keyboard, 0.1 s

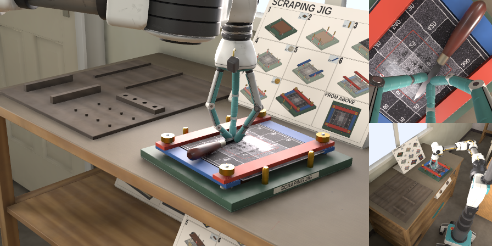R 98 457 1119, -2 100 -3, -78 0 62, 5, tips 0 -12 199, 2 5 198, -7 5 198. Base. Camera 508, 0 36 93, 100 0 0

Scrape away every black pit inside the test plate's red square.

> d7 s13 e6 x5
